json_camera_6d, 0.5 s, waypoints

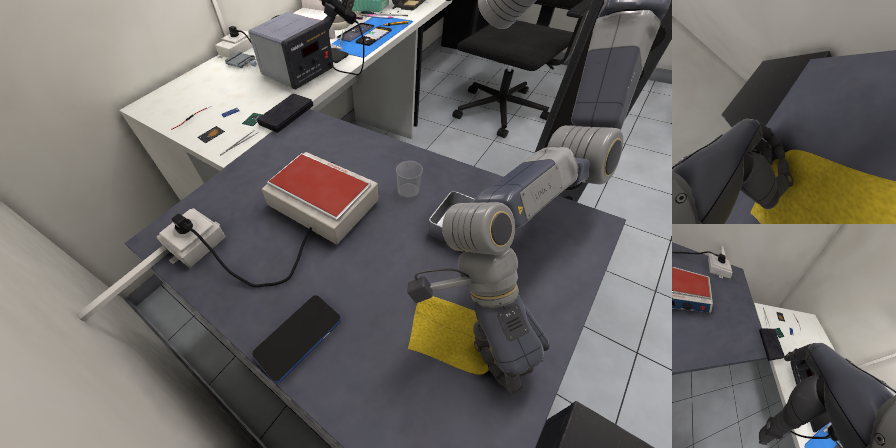R 88 -541 851, 13 64 76, -99 16 3, 96, tips 15 -12 123, 21 106 124, 4 106 125, -13 107 122, -28 104 102. L 239 219 534, 12 64 76, -38 -68 63, 0, tips 18 -40 104, 19 -54 105, 7 -45 62, -10 -43 56, -22 -42 51. Camera 570, -13 -64 -76
{"right": {"position": [0.088, -0.541, 0.851], "rotation": [0.104, 0.753, -0.650, -0.986, 0.164, 0.032], "gripper": 0.096, "thumb": [0.015, -0.012, 0.123], "index": [0.021, 0.106, 0.124], "middle": [0.004, 0.106, 0.125], "ring": [-0.013, 0.107, 0.122], "little": [-0.028, 0.104, 0.102]}, "left": {"position": [0.239, 0.219, 0.534], "rotation": [-0.918, 0.365, -0.156, -0.377, -0.678, 0.631], "gripper": 0.000, "thumb": [0.018, -0.040, 0.104], "index": [0.019, -0.054, 0.105], "middle": [0.007, -0.045, 0.062], "ring": [-0.010, -0.043, 0.056], "little": [-0.022, -0.042, 0.051]}}

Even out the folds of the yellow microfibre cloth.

{"right": {"position": [0.087, -0.541, 0.851], "rotation": [0.104, 0.753, -0.649, -0.986, 0.164, 0.033], "gripper": 0.096, "thumb": [0.015, -0.012, 0.123], "index": [0.021, 0.106, 0.124], "middle": [0.004, 0.106, 0.125], "ring": [-0.013, 0.107, 0.122], "little": [-0.028, 0.104, 0.102]}, "left": {"position": [0.235, 0.207, 0.532], "rotation": [-0.918, 0.367, -0.152, -0.377, -0.681, 0.627], "gripper": 0.000, "thumb": [0.018, -0.044, 0.104], "index": [0.020, -0.051, 0.105], "middle": [0.007, -0.045, 0.063], "ring": [-0.010, -0.041, 0.057], "little": [-0.021, -0.041, 0.052]}}
